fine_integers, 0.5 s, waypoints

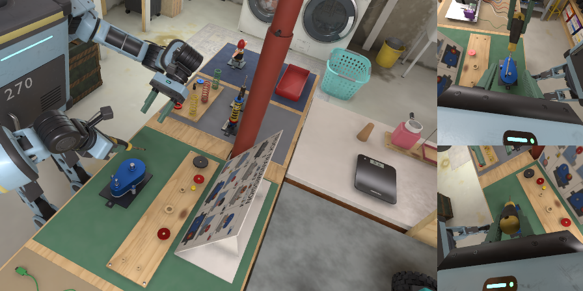R 442 -71 254, 11 68 -73, 97 -22 -6, 32. L 468 80 269, -13 -78 -61, -99 16 -1, 55. Base. Camera 841 -521 884, -17 68 -71, 91 39 16
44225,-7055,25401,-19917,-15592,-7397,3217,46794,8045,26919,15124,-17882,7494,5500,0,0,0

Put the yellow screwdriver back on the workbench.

45630,-7029,24405,-18142,-15387,-9214,25,46402,-444,25350,15103,-17888,7482,5500,12,-22,-6
